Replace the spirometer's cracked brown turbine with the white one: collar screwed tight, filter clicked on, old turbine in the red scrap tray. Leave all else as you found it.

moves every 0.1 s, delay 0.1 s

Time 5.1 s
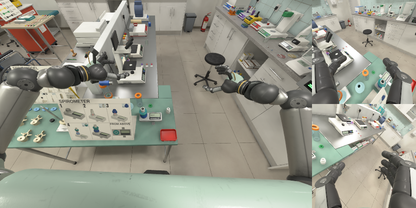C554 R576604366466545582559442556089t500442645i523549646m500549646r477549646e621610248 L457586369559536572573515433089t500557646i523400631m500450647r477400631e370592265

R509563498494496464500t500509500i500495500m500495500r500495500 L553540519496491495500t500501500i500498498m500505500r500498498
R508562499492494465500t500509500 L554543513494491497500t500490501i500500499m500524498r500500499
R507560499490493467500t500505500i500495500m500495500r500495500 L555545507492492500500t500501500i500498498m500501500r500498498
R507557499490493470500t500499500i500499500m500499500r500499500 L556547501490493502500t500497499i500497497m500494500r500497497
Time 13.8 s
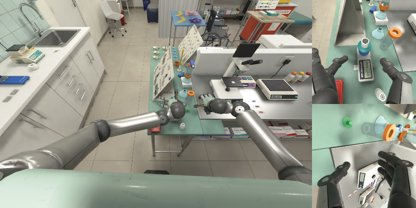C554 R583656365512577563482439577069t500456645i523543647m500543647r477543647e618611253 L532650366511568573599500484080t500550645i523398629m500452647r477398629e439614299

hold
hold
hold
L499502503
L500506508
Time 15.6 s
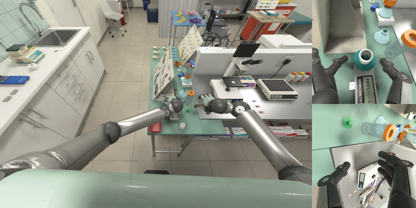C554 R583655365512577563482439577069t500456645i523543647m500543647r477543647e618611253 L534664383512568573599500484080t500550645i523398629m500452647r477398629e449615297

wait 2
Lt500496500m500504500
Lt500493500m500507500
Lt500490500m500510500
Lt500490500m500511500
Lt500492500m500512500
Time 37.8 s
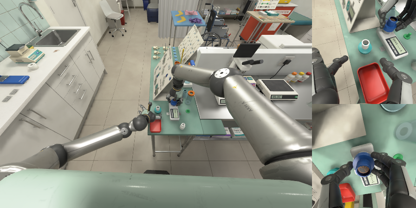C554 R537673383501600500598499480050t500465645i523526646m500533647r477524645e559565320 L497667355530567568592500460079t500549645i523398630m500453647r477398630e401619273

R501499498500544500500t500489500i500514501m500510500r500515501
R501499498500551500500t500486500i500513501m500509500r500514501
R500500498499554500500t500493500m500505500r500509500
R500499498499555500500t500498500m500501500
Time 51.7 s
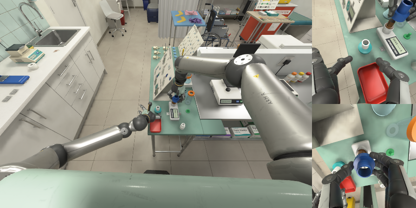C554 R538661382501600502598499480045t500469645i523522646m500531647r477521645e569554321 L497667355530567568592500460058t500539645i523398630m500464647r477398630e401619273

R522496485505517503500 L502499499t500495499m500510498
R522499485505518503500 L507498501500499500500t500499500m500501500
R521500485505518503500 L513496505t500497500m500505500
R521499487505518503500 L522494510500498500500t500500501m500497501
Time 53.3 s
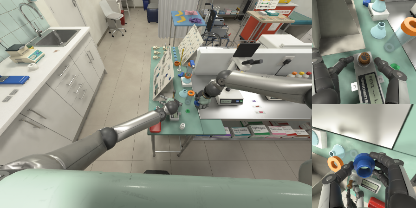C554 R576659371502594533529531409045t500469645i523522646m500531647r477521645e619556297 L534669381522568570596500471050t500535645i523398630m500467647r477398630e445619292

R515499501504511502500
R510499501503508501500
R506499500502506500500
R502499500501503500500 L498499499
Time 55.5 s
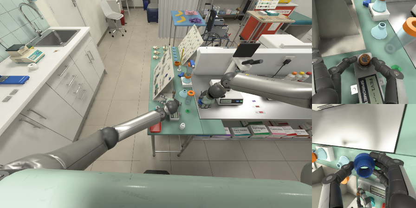C554 R584660373507592538509537408045t500469645i523522646m500531647r477521645e622558294 L534670383522567571596500471031t500526645i523398630m500477647r477398630e446619292

Lt500494498i500502502m500509497r500502502
L498499499t500491496i500506505m500513494r500506505
L498495499i500508506r500508506
L498488499t500489496i500507506m500514495r500507506e499497504
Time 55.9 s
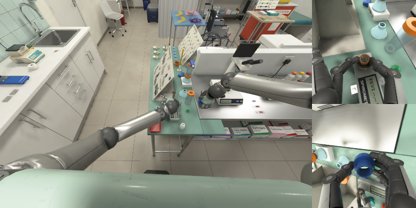C554 R584660373507592538509537408045t500469645i523522646m500531647r477521645e622558294 L534670383522567571596500471021t500521645i523400631m500483646r477400631e446619292

L499480499i500506505r500506505e498496505
L498474498t500490497i500507504r500507504e497497504
L492475491500501500500e489501499
L484479481500502500500e478505493
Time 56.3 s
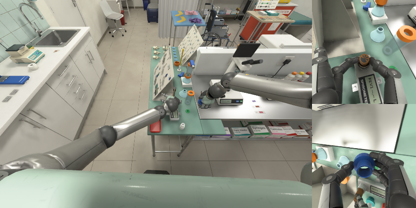C554 R584660373507592538509537408045t500469645i523522646m500531647r477521645e622558294 L534662382522567571596500471020t500520645i523408638m500483646r477408638e444618293

L475489470500504500500e466509486
L469498464500505500500e459510481
L465504460500506500500e455508477
L465506459500506500500e454505475
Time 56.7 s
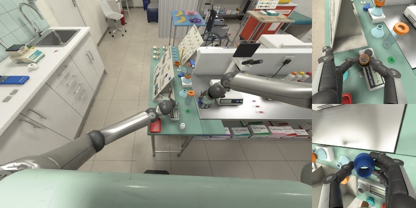C554 R584660373507592538509537408045t500469645i523522646m500531647r477521645e622558294 L524657371525567570594500466020t500520645i523417643m500483646r477417643e430621288

L465506459500506500500e455501474
L465506459499506500500e455497474
L467506461500505499500e457492476
L468507462500505500500e459490477
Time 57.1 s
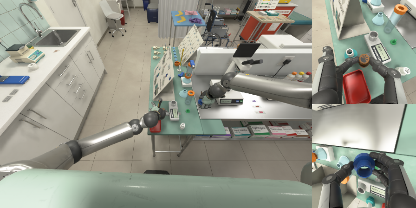C554 R584660373507592538509537408045t500469645i523522646m500531647r477521645e622558294 L510660354532567567590500457020t500520645i523417644m500483646r477417644e409622277

L474511469500504500500e468491481
L482516479500503500500e481494486
L491519488e492498491
L496519495e499501496
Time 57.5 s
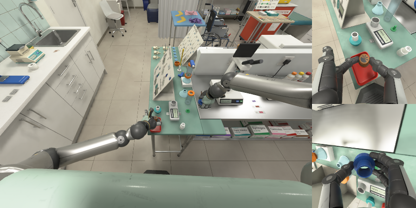C554 R584660373507592538509537408045t500469645i523522646m500531647r477521645e622558294 L499664341536567565588500452020t500520645i523417644m500483646r477417644e396618269

L499518498
L500517499
L500515499
L499513498
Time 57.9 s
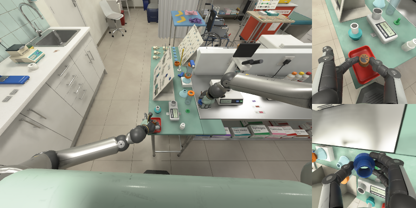C554 R584660373507592538509537408045t500469645i523522646m500531647r477521645e622558294 L498672340536567565587500452020t500520645i523417644m500483646r477417644e396619267

L499509498
hold
hold
L499500498500499500500t500492497i500495497m500513495r500495497
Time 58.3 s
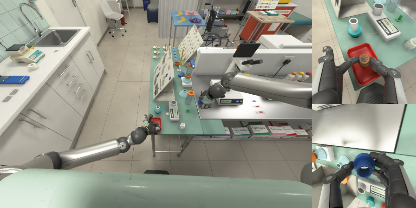C554 R584660373507592538509537408045t500469645i523522646m500531647r477521645e622558294 L498676340536567565587500452020t500520645i523417644m500483646r477417644e397620267

L499499498500498500500t500496499i500498499m500506498r500498499
L499499498500498500500t500501500i500501500m500500501r500501500
Li500501501m500499500r500501501
Lt500501500
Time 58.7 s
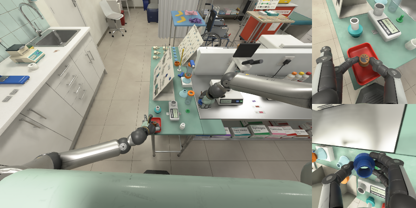C554 R584660373507592538509537408045t500469645i523522646m500531647r477521645e622558294 L498676340535567565588500453021t500521645i523416643m500482646r477416643e397620266

Lt500501500i500502502m500499499r500502502
Lt500502500i500497498m500498500r500497498
L499498499t500506500i500494496m500494500r500494496
L499493498t500509500i500489493m500491500r500489493
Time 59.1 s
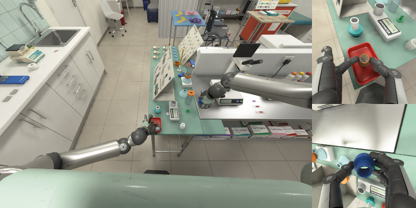C554 R584660373507592538509537408045t500469645i523522646m500531647r477521645e622558294 L498676340535567566589500454025t500522645i523417644m500480646r477417644e397620266

L498486496t500511500i500485489m500489500r500485489
L500478493i500488491m500491500r500488491e494495503
L504473490500501500500i500493494r500493494e496495505
L519476488499503500500i500494496r500494496e508502507
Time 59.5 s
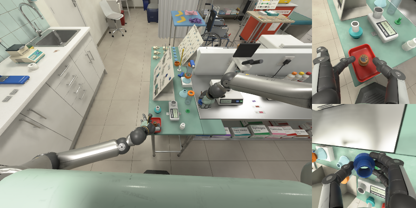C554 R584660373507592538509537408045t500469645i523522646m500531647r477521645e622558294 L498671338535567566589500453045t500532645i523408638m500470646r477408638e396619266

L534483486499505501500e522510509
L545491487499506501500i500491492r500491492e532514512
L550497487498507501500i500494494r500494494e538514513
L549500488498507501500i500495496r500495496e539513511
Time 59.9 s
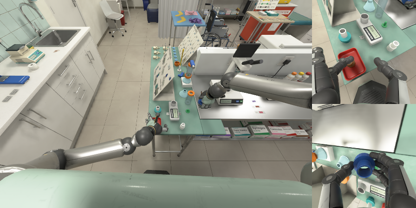C554 R584660373507592538509537408045t500469645i523522646m500531647r477521645e622558294 L511663333538568562585500448049t500534645i523402633m500467646r477402633e403622270

L546500489499506501500e538511509
L539500490499505501500e533509505
L531500491499505500500e527507503
L521501494499504500500
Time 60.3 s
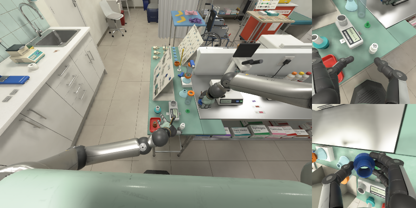C554 R584660373507592538509537408045t500469645i523522646m500531647r477521645e622558294 L531664329542570557580500440050t500534645i523397629m500467646r477397629e419627275

L514501496
L506500497500501500500
L501499498
hold
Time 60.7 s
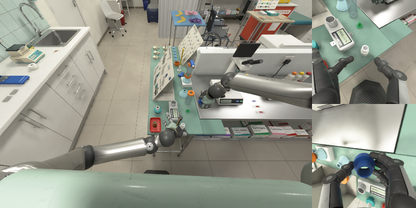C554 R584660373507592538509537408045t500469645i523522646m500531647r477521645e622558294 L538664327544571555578500437050t500534645i523397629m500467646r477397629e425628275

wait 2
L502504502
L505509506
L508513509
L510516512
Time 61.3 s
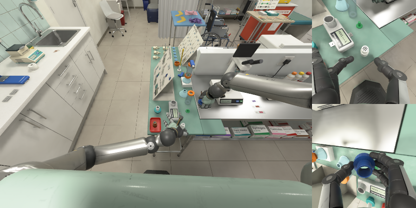C554 R584660373507592538509537408045t500469645i523522646m500531647r477521645e622558294 L539666329544571555578500437050t500534645i523397629m500467646r477397629e426628275

L511518513
L511517513e515500504
L508514510
L505509507
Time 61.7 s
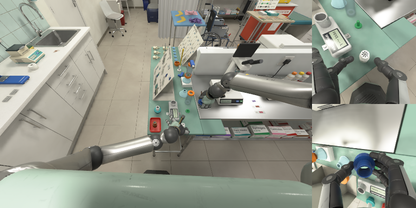C554 R584660373507592538509537408045t500469645i523522646m500531647r477521645e622558294 L544674334544571555578500437050t500534645i523397629m500467646r477397629e432629276

L502504503
hold
hold
Lt500498500m500501500
Lt500495500m500505500
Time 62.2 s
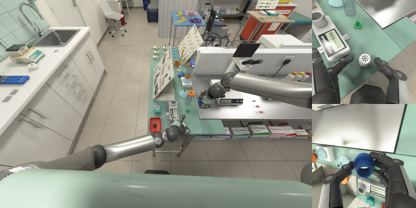C554 R584660373507592538509537408045t500469645i523522646m500531647r477521645e622558294 L546677337544571555578500437049t500534645i523397629m500467646r477397629e435629276

Lt500491500m500508500
Lt500489500m500511500
Lt500488500m500512500
Lt500489500m500512500
Lt500496499m500504499
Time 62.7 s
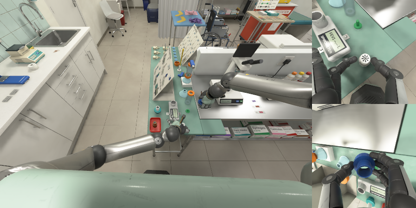C554 R584660373507592538509537408045t500469645i523522646m500531647r477521645e622558294 L546677336544571555578500437032t500526645i523397629m500476646r477397629e435629276

Lt500493498i500503502m500509497r500503502
Lt500490496i500506505m500514494r500506505
Li500508507r500508507
L499498499i500506505m500514495r500506505
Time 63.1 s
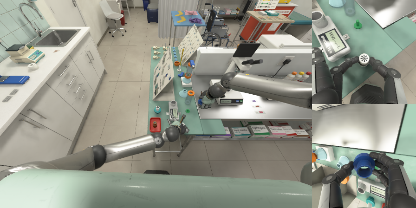C554 R584660373507592538509537408045t500469645i523522646m500531647r477521645e622558294 L546677336544571555578500437020t500520645i523402633m500482646r477402633e435629276

L499493499i500505503r500505503
L499487500i500504503r500504503
L498478503500499500500
Rt500521494i500490496m500483495 L497473508500498500500
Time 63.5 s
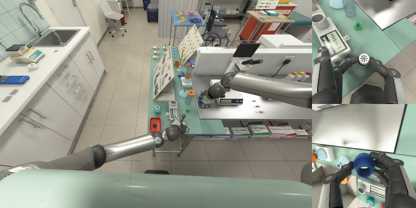C554 R584660373507592538509537408045t500469645i523522646m500531647r477521645e622558294 L546674337544571555578500437020t500519645i523411640m500482646r477411640e434629276

L495472520500495500500e505496508
L491476531500492500500
L489482540500490500500
L488487545500489500500
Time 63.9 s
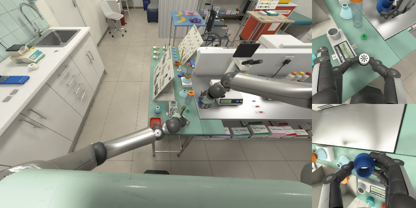C554 R584660373507592538509537408045t500469645i523522645m500531646r477521645e622558294 L544664344541571557581500442020t500519645i523410640m500482646r477410640e436628279

L487489547500488500500i500501500r500501500e515492516
L487489546501489500500
L488489544501489500500
L489491542500490500500i500504502r500504502
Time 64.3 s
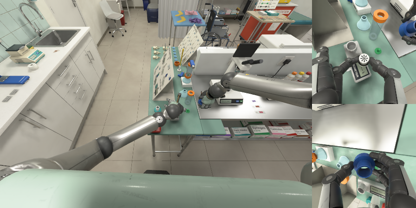C554 R584660373507592538509537408045t500469645i523522645m500531646r477521645e622558294 L538659366530571564591500458020t500519645i523412640m500482646r477412640e442625284

L490499534500491500500i500506504r500506504
L492506524501493500500
L495509512
L497510503i500501500r500501500
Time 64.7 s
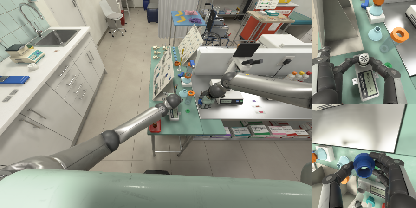C554 R584660373507592538509537408045t500469645i523522645m500531646r477521645e622558294 L535658380522571567595500469020t500519645i523415642m500482646r477415642e448621289

Li500498499r500498499e501498502
L499502498i500499499r500499499
hold
hold
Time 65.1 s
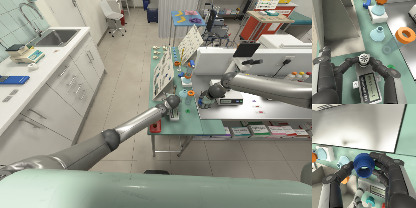C554 R584660373507592538509537408045t500469645i523522645m500531646r477521645e622558294 L534661383521571568596500471020t500519645i523416643m500482646r477416643e448621290

Li500502501r500502501
L499498499
hold
L500499499
L501500499
L501502499
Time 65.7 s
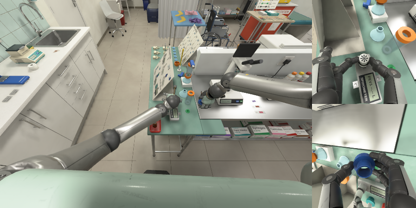C554 R584660373507592538509537408045t500469645i523522645m500531646r477521645e622558294 L534661382521571567596500471020t500519645i523419644m500482646r477419644e449621290

L500503499
L499503499
L499504499
L499504499
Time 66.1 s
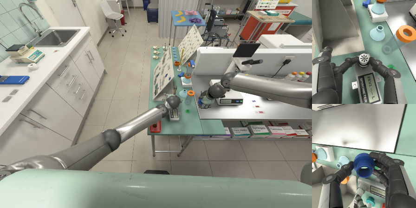C554 R584660373507592538509537408045t500469645i523522645m500531646r477521645e622558294 L535663383521571567596500471020t500519645i523419644m500482646r477419644e449621290

L499504499
L499504498
L499504498
L499504499
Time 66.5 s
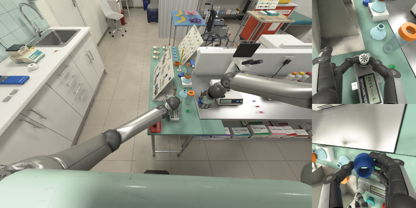C554 R584660373507592538509537408045t500469645i523522645m500531646r477521645e622558294 L535665383521571567596500471020t500519645i523419644m500482646r477419644e450621290

L499504499
L499504499
L499504499
L499504499
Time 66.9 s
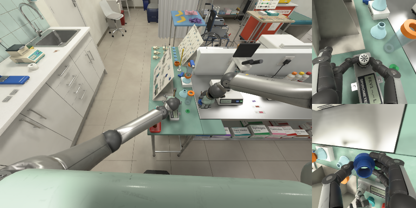C554 R584660373507592538509537408045t500469645i523522645m500531646r477521645e622558294 L535668383521571567596500471020t500519645i523419644m500482646r477419644e450621289

L499504498
L499504498
L498503499
L498502499
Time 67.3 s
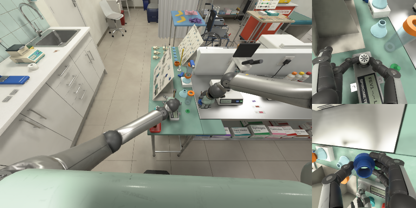C554 R584660373507592538509537408045t500469645i523522645m500531646r477521645e622558294 L535670382521571567596500471020t500519644i523419644m500482646r477419644e450621289

hold
L499499499
hold
hold
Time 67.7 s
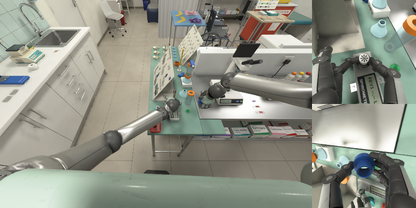C554 R584660373507592538509537408045t500469645i523522645m500531646r477521645e622558294 L535670383521571568596500471019t500519644i523419644m500482646r477419644e450621289

hold
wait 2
L498499500500499500500t500495498m500509497
L498499500500498500500t500499500m500502500
R495498498499497499500t500521495i500491498m500483496r500493498 L499499499500498500500t500501500m500499500
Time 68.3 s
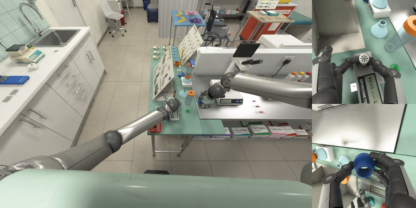C554 R584660373507592538509537408045t500469645i523522645m500531646r477521645e622558294 L535670383520571568596500471020t500520644i523419644m500482646r477419644e451621289

R490498498498494499500
R487498498498492499500 Lt500501500m500499500
R486498497498490498500 Lt500501500
R482498496497488498500 Lt500504500m500496500
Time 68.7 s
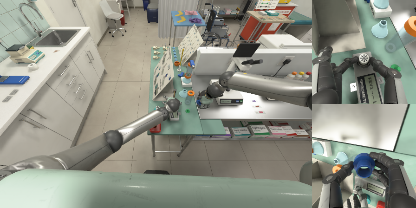C554 R581660372505593536517535408045t500468645i523522646m500531646r477521645e621558295 L535670383519571568596500473023t500521645i523419644m500480646r477419644e451621289

R479498497496485498500 L499498498t500510500i500490494m500492500r500490494
R477498497495483497500 L498494496t500512500i500487492m500489500r500487492
R475498497495483497500 L496488492t500513500i500487492m500488500r500487492
R474498498495483497500 L491481487500501500500t500512500i500489492m500488500r500489492
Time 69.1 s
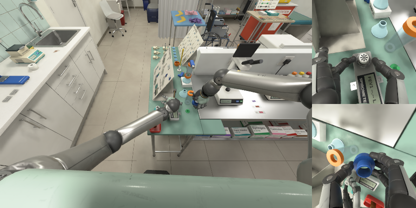C554 R571659371500595530541528413045t500469645i523522646m500531646r477521645e617557299 L534668382519571568596500473041t500530645i523409638m500472646r477409638e450621289

R475497499495482497500 L485478482500502500500t500512500i500491493m500488500r500491493
R475497500495482498500 L473484478500504500500t500512500i500495496m500488500r500495496
R476498502495483498500 L463494476500507499500t500512500i500496496m500489500r500496496e459513477
R476498502495483497500 L455501476500509500500i500497497r500497497e455513469
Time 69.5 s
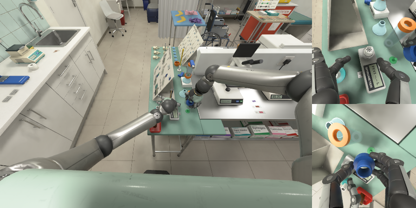C554 R562659371497597524561521423045t500468645i523522646m500531646r477521645e609555305 L528661375521571567595500470064t500541645i523400632m500459647r477400632e441624285

R476498503495483497500 L452506477500510500500t500505500e457511464
R477498505495482497500 L453508477500510500500e461508463
R478498507496482497500 L456508478500510500500e465504466
R478498510496483497500 L463507482500508500500e470500473
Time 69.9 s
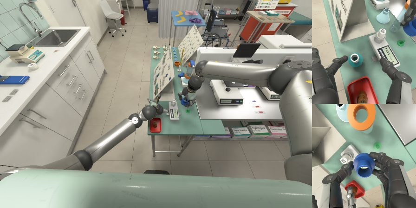C554 R551659374496599514582511443045t500468645i523522646m500531646r477521645e599554312 L507664364532571563589500455079t500549645i523398629m500452647r477398629e422629270

R479499512495483497500 L469506485500507500500e475498481
R479498513495482498500 L478504489500505499500e482497488
R479499512495483498500 L485502492500503499500
R481501511496485497500 L493500496
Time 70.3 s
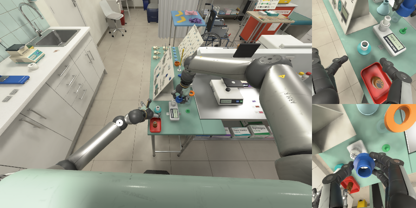C554 R542658379497600506594505466045t500468645i523522646m500531646r477521645e583553318 L495666358538571560585500447079t500549645i523397629m500452647r477397629e410628260

R484505509497486497500
R489511506498490499500
R494517503499495499500
R499517500
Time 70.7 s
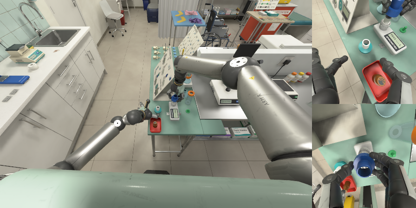C554 R536662383500600500599500483045t500468645i523522646m500531646r477521645e566556321 L494666357539571560584499446079t500549645i523397629m500452647r477397629e409628259

R500513499500499500500
R501506498
hold
hold
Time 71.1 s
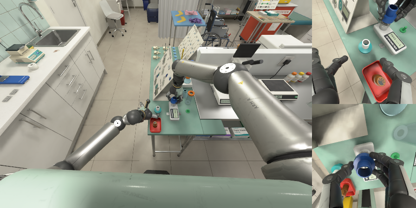C554 R536667383500600500599500484045t500468645i523522646m500531646r477521645e561561320 L494666357538571559584500446079t500549645i523397629m500452647r477397629e409628259

R501499499
hold
hold
hold
